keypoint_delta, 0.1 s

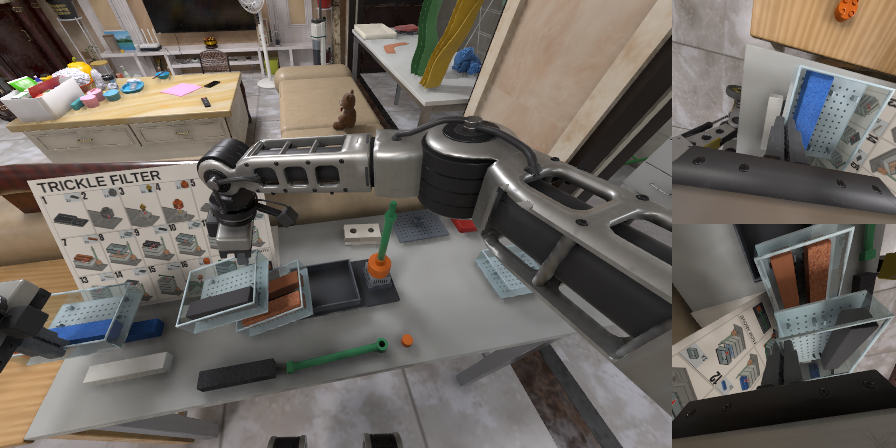R -182 403 282, -18 98 -2, 16 1 -99, 3. L -455 433 124, 0 100 0, -17 0 98, 3. Base. Camera 1314, 0 74 67, 100 0 0

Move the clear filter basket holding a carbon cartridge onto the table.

R506499498499500494497500503 L500500500501499496499499504 B500500500
